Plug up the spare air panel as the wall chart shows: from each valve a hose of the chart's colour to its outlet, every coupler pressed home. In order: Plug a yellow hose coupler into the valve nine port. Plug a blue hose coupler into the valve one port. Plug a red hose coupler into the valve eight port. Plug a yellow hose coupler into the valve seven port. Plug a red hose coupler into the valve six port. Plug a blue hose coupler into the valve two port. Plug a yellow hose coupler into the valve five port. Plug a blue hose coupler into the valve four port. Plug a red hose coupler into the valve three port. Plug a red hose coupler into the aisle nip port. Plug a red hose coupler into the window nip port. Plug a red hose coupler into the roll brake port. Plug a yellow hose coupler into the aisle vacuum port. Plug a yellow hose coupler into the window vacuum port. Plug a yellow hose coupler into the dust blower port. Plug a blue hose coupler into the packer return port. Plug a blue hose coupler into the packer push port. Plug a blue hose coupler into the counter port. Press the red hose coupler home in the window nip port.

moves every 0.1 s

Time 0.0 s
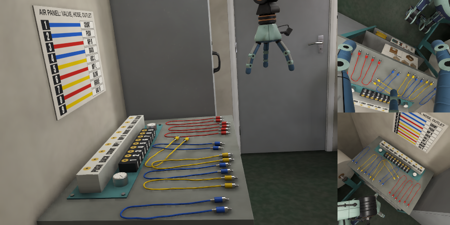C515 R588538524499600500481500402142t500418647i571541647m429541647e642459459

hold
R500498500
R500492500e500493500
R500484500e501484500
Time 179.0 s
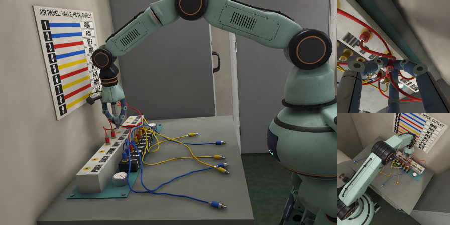C515 R444574529499599517480483597006t500480646i505503645m494504645e523479504

hold
hold
hold
R500505501496500499500
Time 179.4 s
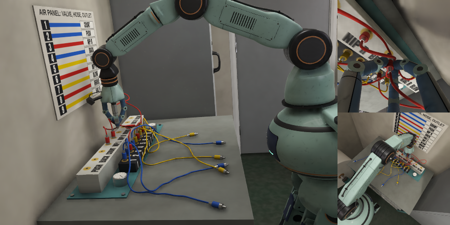C515 R444575529499599516480484597006t500480646i505503645m494504645e523479504

R500509501493500499500
R499508501495499499500
R500505501
R500505500
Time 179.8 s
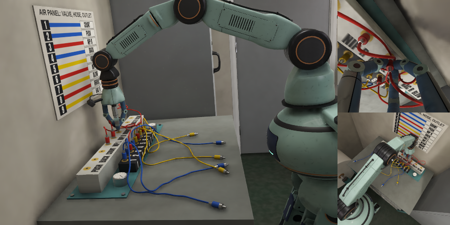C515 R444578529500599510479490597006t500480646i505503645m494504645e522482506

R500504500
hold
hold
hold
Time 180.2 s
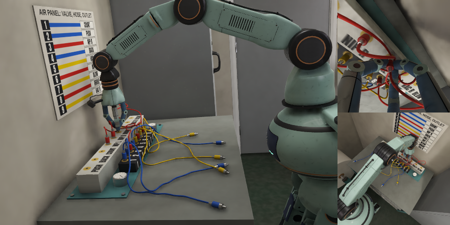C515 R444578529500600510479490597006t500480646i505503645m494504645e522483506

hold
R500497500
R500493500
R500493500
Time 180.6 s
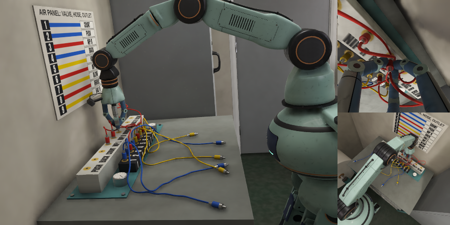C515 R444576529500599510479490597006t500480646i505503645m494504645e523482506

hold
hold
hold
hold
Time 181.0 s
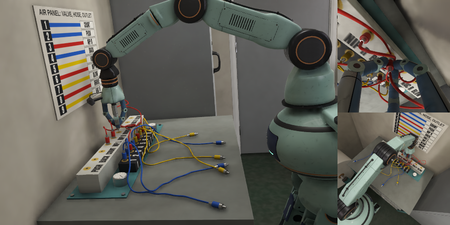C515 R444576529500599510479490597006t500480646i505503645m494504645e523481506

R500501501
R500502501
R500503500
R500504500
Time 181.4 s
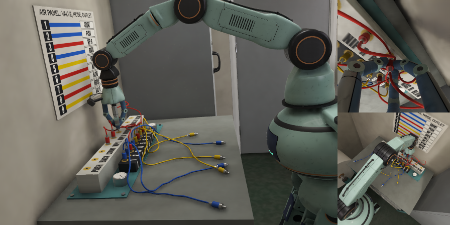C515 R444577529500599510479490597006t500480646i505503645m494504645e523482506

R500505500
R500504500
R500502500
hold
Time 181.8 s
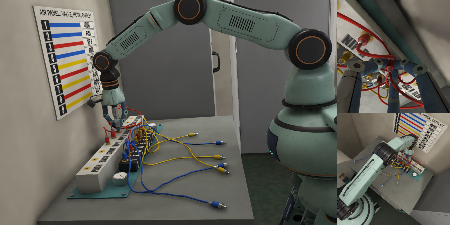C515 R444578529500599510479490597006t500480646i505503645m494504645e522482506

hold
hold
hold
hold
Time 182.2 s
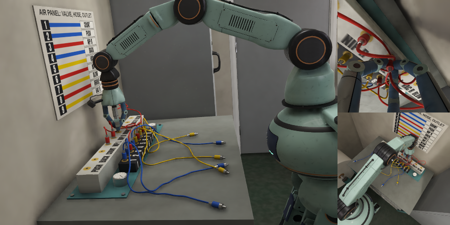C515 R444578529500600510479490597006t500480646i505503645m494504645e522482506

hold
hold
R499506501
R499510501t500520490i478487483m521487483
R500513501t500524487i473485477m526485477
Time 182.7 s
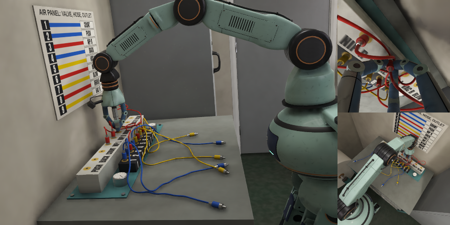C515 R444579529499600510479490597006t500480646i505503645m494504645e522483506

R500515501t500524486i473484476
R500514502t500524487m526484477
R500514502
hold
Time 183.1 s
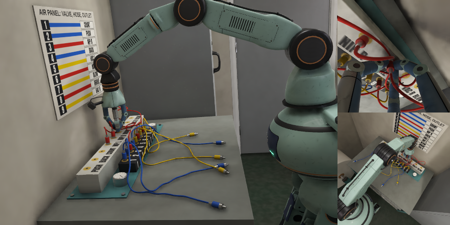C515 R444580529499600510479490597005t500481645i505503644m495504644e522484506

hold
R500513502
hold
hold
R500508501t500520490i479487482m521487483
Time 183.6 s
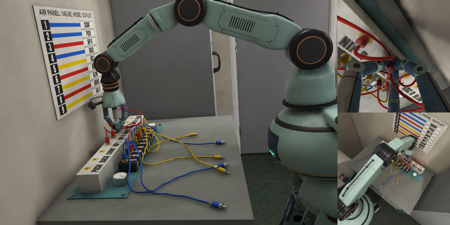C515 R444580529499600510479490597005t500481645i505503644m495504644e522484506

R500502500500500500500t500511497i494496495m506496495
R500497499t500502501i508504501m493503501
R500493499t500501501i511506502m490505502
R500490498501500501500t500501501m489504502
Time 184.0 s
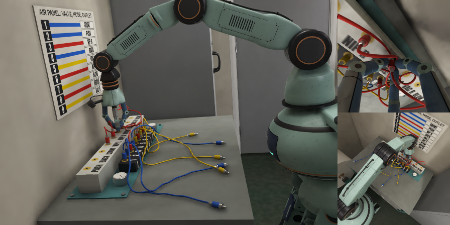C515 R444578528499600509479490597015t500481646i512507645m488508645e522482506

R501488498m491503502
R502489498m497501501
R502490497
R501494498m502500500
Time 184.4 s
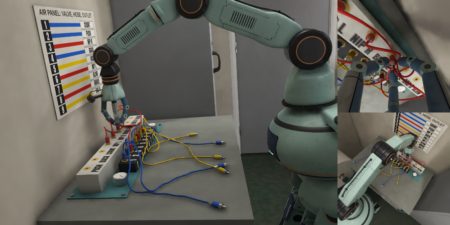C515 R445573527498599510479490597021t500482647i516510646m483509647e524478505

R501498499500501500500i500499500
R500500500
Rt500504500i498498500m503498500
Rt500506500i496498500m504497500
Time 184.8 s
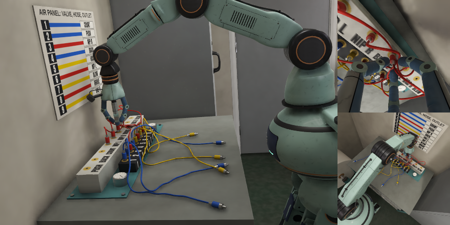C515 R445573527498599510480490597018t500484647i515509646m485509647e524478505

Rm504497500
Rt500506500i496498500m504497500
Rt500506500i496497500m505497500
Rt500506500i496497500
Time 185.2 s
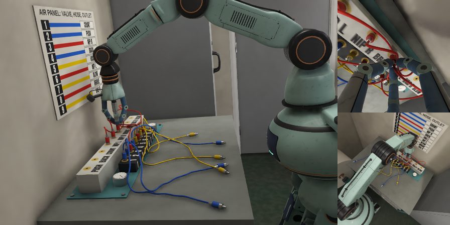C515 R445573527498599510480490597006t500491647i511507647m490505647e524478505

Rt500506500i496497500m505497500
Rt500500499i495497500m505497500
Ri495497500m503498499
R500505500i495497500m501499499
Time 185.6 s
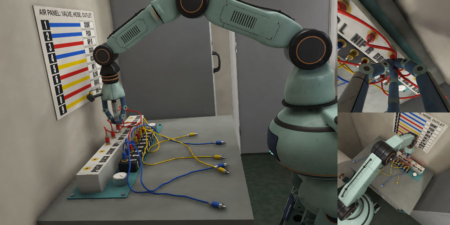C515 R445573527498599510480490597002t500491647i508504648m492504648e524478505

R500509500i493497499
R501512500t500504499i494497497m507497497
R501515500t500508497i490494494m512494494
R500515500t500509496i491494494m515493493
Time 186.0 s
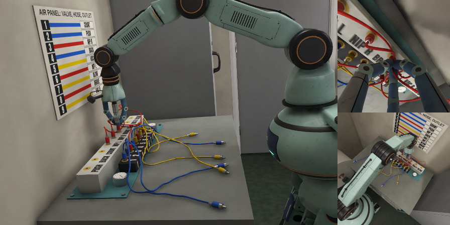C515 R445574527497599510480489597001t500491647i505504646m490505648e524478505

Ri491494494m516492492
Rt500509495i490493493m516491491
Rt500510495i489492493m517490490
Rt500511494i488491492m518490489
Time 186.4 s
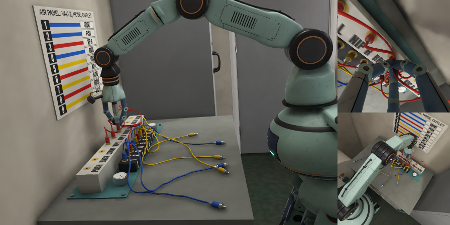C515 R445575527497599511480489597001t500492646i505504646m491505648e524479505

R500511500
R500506500t500504497i494495496m511494493
R500502500t500494499i505502499m500500497
R499501500t500488501i512506501m492505499
R499499500t500488501i513507501m491506499
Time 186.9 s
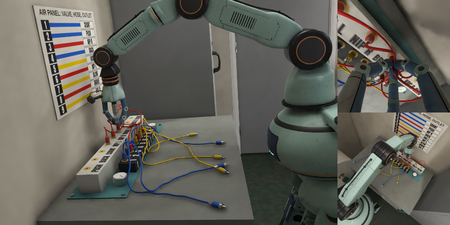C515 R444575527498599510480490597006t500487646i508505645m490505646e524479505

R500493500i513506502m491506501
R501490499t500497500i507503501m496503500
R501493499i502500501
Rt500501500i499499500
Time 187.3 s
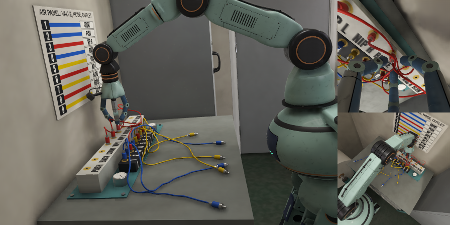C515 R445571527498599510480490597027t500479647i519511647m482511646e525477505

Rm500499500
hold
R500502500501500500500t500504500i495498500m503498501
R500506500502500501500t500504500
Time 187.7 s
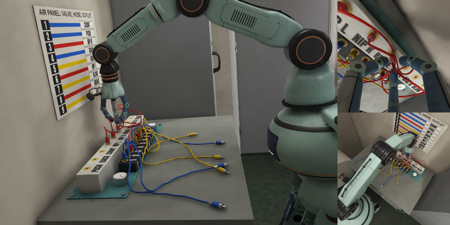C515 R444572527498599511480489597022t500481647i517509647m483510647e525477504

R500510500504499501500t500502500i498499500m502499500
R500511500504499501500t500505498i495497497m506497497
R500512500504500501500t500501500i499499500m502499500
R500512500505500501500
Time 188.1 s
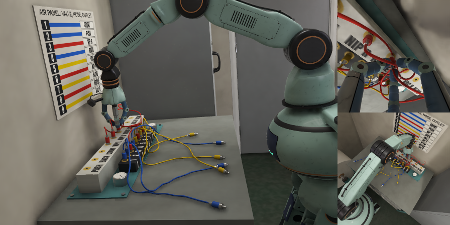C515 R444577527496598517480482596015t500485646i513507646m487508646e524478503

R501512500505500501500t500499501
hold
Rm499499500
R500501500i499499500m501498500
Ri495497500m504497500
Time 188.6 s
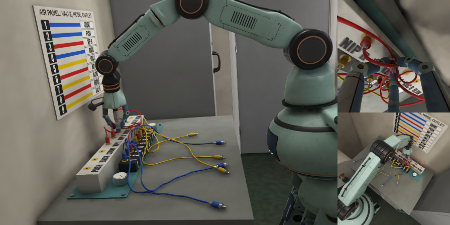C515 R445579527496598521480479596015t500483647i513508647m487508647e523479502

hold
Ri495497500m505497500
Ri494497499m503498499
Ri493497499m501499499
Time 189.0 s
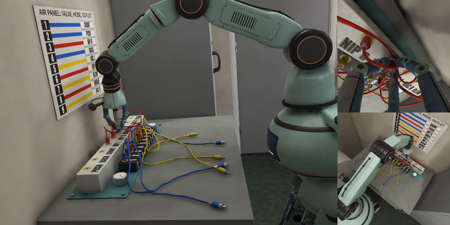C515 R445579528496598521480479596012t500483647i510506648m489507648e523479502

Rt500502499i497498498m503498498
Rt500507497i491495494m510494495
Rt500511495i486492491m516491492
Rt500512495i485492491m516491491
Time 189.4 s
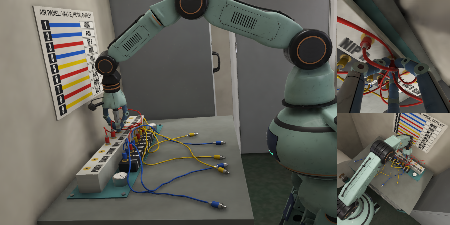C515 R445579527496598521480479596009t500484647i509505647m491506647e523479502

Rt500511495
R500499500t500514493i482490488m518489488
R500497500t500517491i478488485m522487485
R500493500t500518491i477487484m522487484
R500487500t500520489i475486481m525485481
R500479500t500522487i473485478m527484478
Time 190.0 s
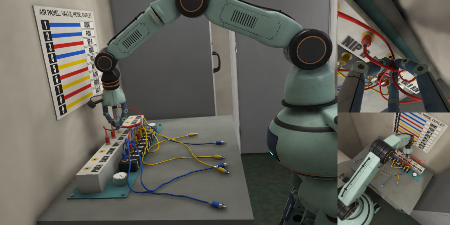C515 R444575527496598521480479596007t500485647i508504647m491505647e524477502

R501476500t500523486i472484477m528483477
R500474500t500517491i479488485m521487485
R500470500
R500468500
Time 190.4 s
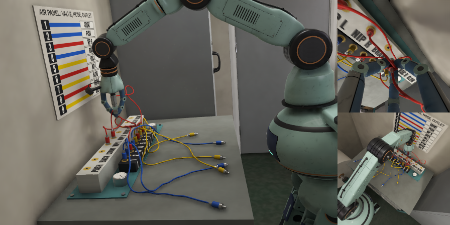C515 R445563527496598521480479596007t500485646i508504647m491505647e527472501

R500470500
R500476500t500519490i477487483m524486483
R500483501t500521488i474486480m526485480
R500487502t500524486i471485477m528484477
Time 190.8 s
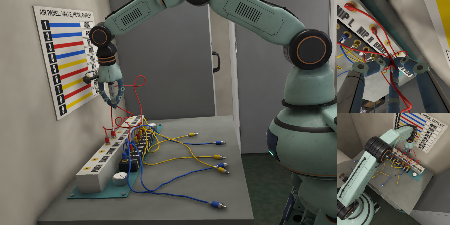C515 R445555527496598520479479596008t500483647i511501647m494505646e529469501

Ri469486476
Rt500525485
hold
hold
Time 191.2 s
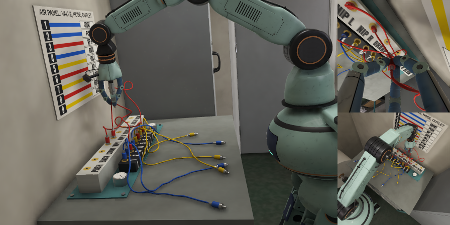C515 R445554527496598521479479596008t500483647i512500647m498506645e529468501

hold
hold
hold
hold
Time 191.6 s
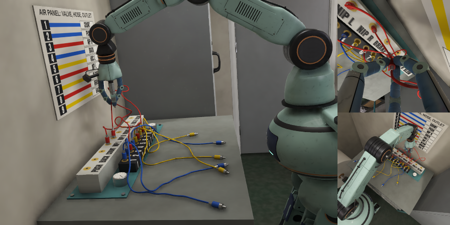C515 R445554527496598521479479596008t500484647i512500647m498506645e529468501

hold
hold
hold
hold
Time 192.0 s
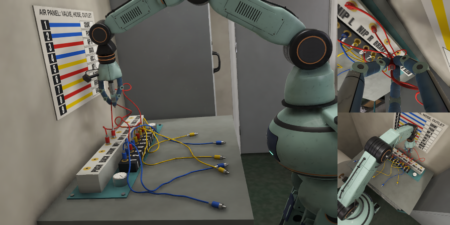C515 R445554527496598521479479596008t500484647i513500647m498506645e529468501

hold
hold
hold
hold
R500500502499500501500
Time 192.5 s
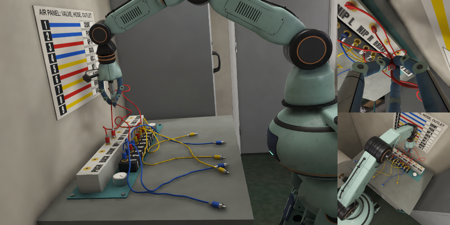C515 R445554527496598520479479596008t500484647i513500647m498506645e529468501

R500503502498500501500t500523488i469490479m519484483
R500506502497501501500t500521489i471491481m517485485
R500509502497501501500t500519490i473492483m516486486
R500513502496500500500i474492484m515487488
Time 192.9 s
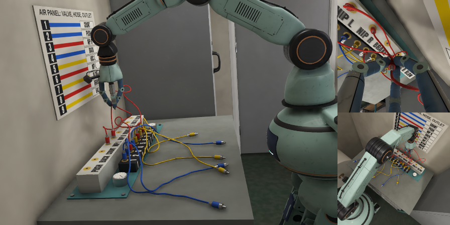C515 R445556528495598517480482596008t500483647i512500647m497506645e529469502

R500515502494500500500t500518491i475492485m514487488
R500517502494500501500
R500517502494500501500t500517492i476493486m514488489
R500517502494500501500m513488489
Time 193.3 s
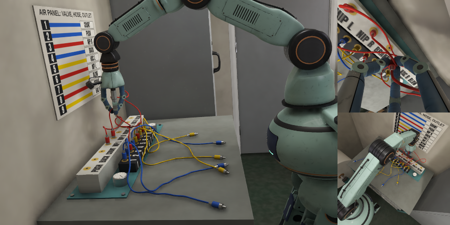C515 R445563528494599508480491598008t500483647i512501647m497506645e528472505

R500514502495500501500
R500511502496500501500t500514493i479494488m511489491
R500508501497500500500t500512495i482496491m508491494
R500505500498500500500
